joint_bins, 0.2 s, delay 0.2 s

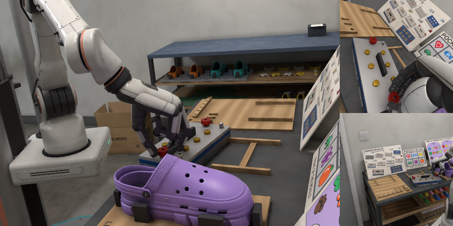R joints 61 11 103 21 71 -109, 423 -386 867, -2 3 -100, 99 17 -1, 19, tips 21 47 176, 34 87 178, 8 86 177, -14 58 83, -30 58 74. Torso joints 333. Base. Camera 481 -1199 1224, -3 95 -31, 99 0 -11

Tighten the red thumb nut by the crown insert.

119 114 143 120 90 196 8 128 128 128 128 127 128 128 128 128 128 128 128 128 128 127 128 128 128 128
